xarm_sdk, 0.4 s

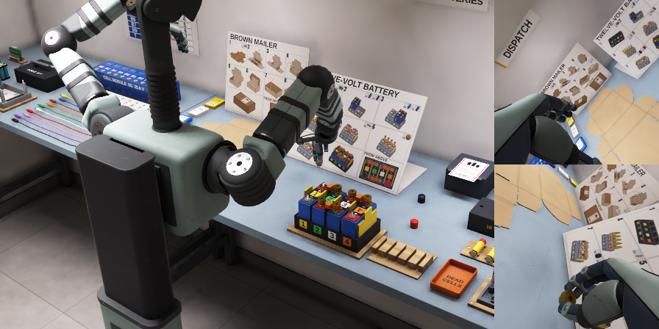R 606 -39 86, 1 0 -100, 73 68 1, 13, tips 13 26 104, 21 51 105, 5 53 105, -8 34 50. L 434 359 401, 0 0 -100, -100 0 0, 81, tips 13 10 103, 18 -89 104, 3 -89 105, -11 -90 102. Base. Camera -854 -1016 1087, 66 57 -50, 63 -78 -6
right.set_servo_cartesian([605.7, -39.2, 86.0, 179.7, 0.1, 133.1])
right.set_gripper_position(142)
right.move_thumb(12.7, 26.1, 104.3)
right.move_index(20.6, 51.4, 105.4)
right.move_middle(5.1, 53.0, 104.9)
right.move_ring(-8.5, 33.8, 50.0)
left.set_servo_cartesian([434.0, 358.7, 401.0, 179.9, 0.0, -90.0])
left.set_gripper_position(850)
left.move_thumb(12.6, 10.3, 103.3)
left.move_index(17.7, -89.0, 104.3)
left.move_middle(3.4, -89.5, 105.3)
left.move_ring(-10.5, -90.1, 102.1)
base.move(0.0, 0.0, 0.0)

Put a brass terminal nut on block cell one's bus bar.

right.set_servo_cartesian([562.8, -72.3, 115.6, 179.7, 0.1, 182.2])
right.set_gripper_position(0)
right.move_thumb(14.5, 41.1, 99.5)
right.move_index(18.7, 42.6, 102.4)
right.move_middle(5.0, 46.1, 102.0)
right.move_ring(-8.5, 35.5, 46.9)
left.set_servo_cartesian([434.6, 360.2, 400.2, 179.9, -0.1, -90.0])
